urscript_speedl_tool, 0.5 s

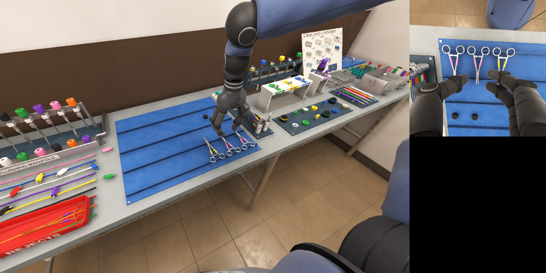R 92 437 495, 0 100 1, -91 1 -42, 38, tips 0 -31 177, 15 30 178, -15 29 178. Base. Head -14 44. Camera 538, 0 70 71, 100 0 0

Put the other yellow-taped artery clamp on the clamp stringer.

speedl(in_tool([0.032, 0.136, 0.087, 0.01, 0.00, -0.04]), a=5)
rq_move(191)
set_thumb([0.000, 0.000, 0.000])
set_index([0.000, 0.000, 0.000])
set_middle([0.000, 0.000, 0.000])
set_base([0.000, 0.000, 0.000])
set_head([0.00, 0.00])
